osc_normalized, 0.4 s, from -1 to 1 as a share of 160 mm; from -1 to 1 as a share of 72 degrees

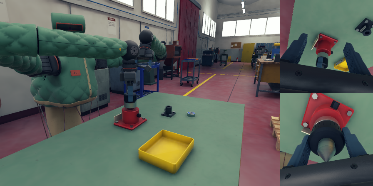R 694 -131 132, 0 0 -100, 63 -78 0, 58. L 602 109 227, 9 -34 -94, 97 26 0, 70. Base. Camera 1147 -708 337, -55 80 -25, 82 57 -1

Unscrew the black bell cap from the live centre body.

[-0.003, 0.001, 0.000, 0.006, -0.002, 0.110, 0.10, 0.000, 0.000, 0.000, 0.000, 0.000, 0.000, -0.27, 0.000, 0.000, 0.000]
